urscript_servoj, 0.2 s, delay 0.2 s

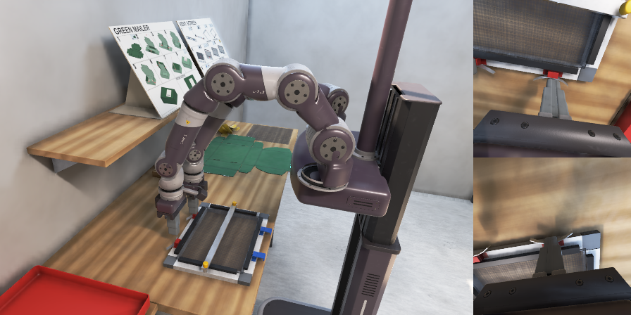R joints -37 73 -6 78 0 34 -144, 458 107 37, 0 0 -100, 0 -100 0, 0. L joints 9 38 37 80 0 25 -9, 460 257 65, -1 0 -100, 0 100 0, 0. Torso joints 826. Base. Camera 110 945 681, 21 -87 -44, -97 -26 4
servoj([-0.6378, 1.2769, -0.1064, 1.3692, 0.0073, 0.5973, -2.5115]) # right
rq_move(255) # right
servoj([0.1658, 0.6635, 0.6545, 1.3896, -0.0082, 0.4402, -0.1568]) # left
rq_move(255) # left
set_torso([0.826])
set_base([0.000, 0.000, 0.0000])

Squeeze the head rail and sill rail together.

servoj([-0.6377, 1.2076, -0.1047, 1.4196, 0.0082, 0.6063, -2.5122]) # right
servoj([0.1658, 0.6583, 0.6568, 1.3947, -0.0083, 0.4368, -0.1567]) # left
set_base([0.000, 0.000, -0.0002])
